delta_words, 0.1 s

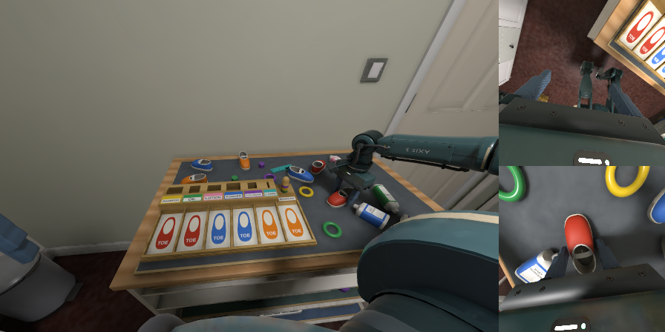R 330 428 416, -1 100 0, -39 0 92, 52. L -342 214 83, 0 100 0, 90 0 43, 110. Base. Camera 466, 0 59 81, 100 0 0

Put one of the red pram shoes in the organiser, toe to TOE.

R right 0 close 6 B500500500
